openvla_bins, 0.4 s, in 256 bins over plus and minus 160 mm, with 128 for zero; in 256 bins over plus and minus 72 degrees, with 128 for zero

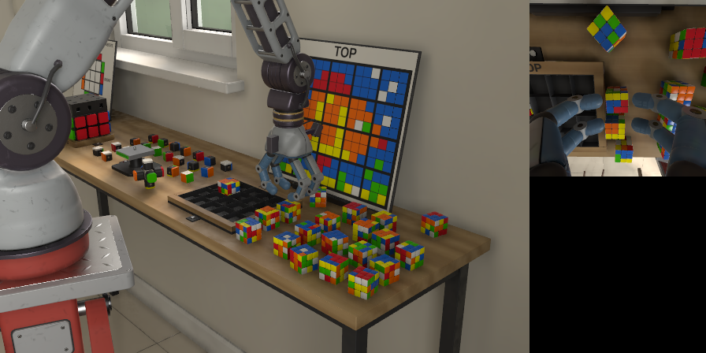R 49 38 1216, 2 94 35, 68 24 -69, 35, tips 18 -26 130, 18 26 131, -18 25 131, -18 -26 131. Base. Camera 1286, -2 -94 -34

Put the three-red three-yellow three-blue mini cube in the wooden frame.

128 137 131 128 127 128 72 128 128 128 128 128 128 128 128 128 128 128 128 128 128 128
